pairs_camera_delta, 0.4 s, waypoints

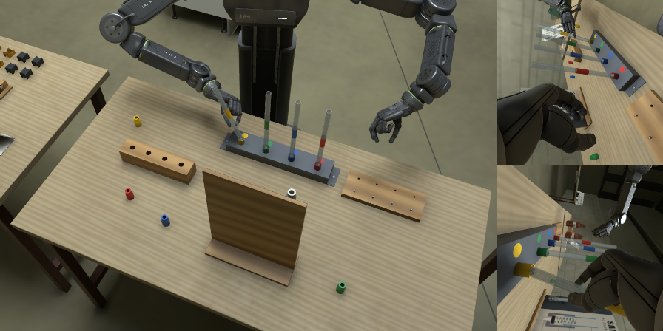R -51 -137 1506, 11 99 -12, 95 -14 -28, 4, tips 13 28 105, 13 52 105, 6 38 56, -8 35 50, -18 34 45. L 388 -78 1343, -7 92 38, 99 11 -7, 28, tips 13 -19 105, 20 -60 105, 5 -60 106, -8 -34 56, -18 -33 50. Base. Camera 1287, 0 -57 -82

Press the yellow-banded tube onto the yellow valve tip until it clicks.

R: position x=+9 y=+1 z=-1 rotation rx=+0.6 ry=-5.0 rz=+3.5 grip=-4 thumb thumb_x=+1 thumb_y=+19 thumb_z=-7 index index_x=+3 index_y=-18 index_z=-7 middle middle_x=+0 middle_y=+0 middle_z=-2 ring ring_x=+0 ring_y=+1 ring_z=-2 little little_x=+0 little_y=+1 little_z=-2 | L: position x=+0 y=+0 z=+0 grip=-1 thumb thumb_x=+0 thumb_y=+0 thumb_z=+0 index index_x=+0 index_y=+0 index_z=+0 ring ring_x=+0 ring_y=+0 ring_z=+0 little little_x=+0 little_y=+1 little_z=-1 | base forward=+0 left=+0 turn_left=+0.0
